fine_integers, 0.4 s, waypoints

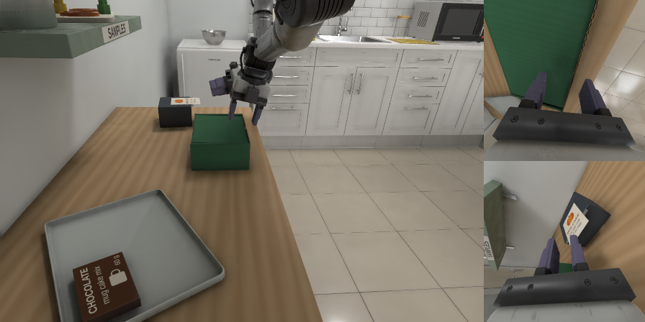R 225 -216 120, 90 38 -21, 6 -59 -80, 22. L 70 15 108, 22 7 -97, -93 -29 -23, 58. Base. Camera -95 818 402, 18 -87 -47, -98 -22 3
22515,-21570,11998,-18899,5544,-12405,2170,6977,1453,10837,-23754,17510,-1983,5760,0,0,0

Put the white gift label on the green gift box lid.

22570,-21549,12001,-18890,5543,-12413,2170,13343,4397,15659,-24867,18322,-558,4700,-5,-4,-2
